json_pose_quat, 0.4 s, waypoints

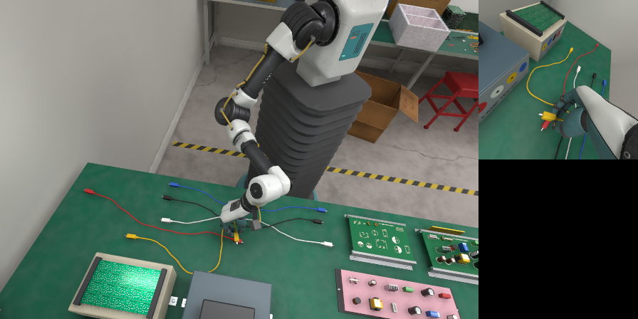R 322 -505 82, 26 9 -96, -53 -82 -22, 8, tips 14 35 125, 24 58 126, 7 58 125, -10 41 61, -22 39 56. Base. Camera 588 -691 870, -53 33 -78, 44 90 8
{"arm": {"position": [0.322, -0.505, 0.082], "rotation": [0.082, -0.948, 0.288, -0.110], "gripper": 0.008, "thumb": [0.014, 0.035, 0.125], "index": [0.024, 0.058, 0.126], "middle": [0.007, 0.058, 0.125], "ring": [-0.010, 0.041, 0.061], "little": [-0.022, 0.039, 0.056]}, "base": [0.000, 0.000, 0.000]}

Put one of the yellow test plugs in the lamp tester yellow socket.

{"arm": {"position": [0.307, -0.534, 0.074], "rotation": [0.084, -0.904, 0.406, -0.103], "gripper": 0.000, "thumb": [0.016, 0.046, 0.122], "index": [0.023, 0.052, 0.124], "middle": [0.006, 0.055, 0.124], "ring": [-0.010, 0.042, 0.059], "little": [-0.021, 0.040, 0.055]}}
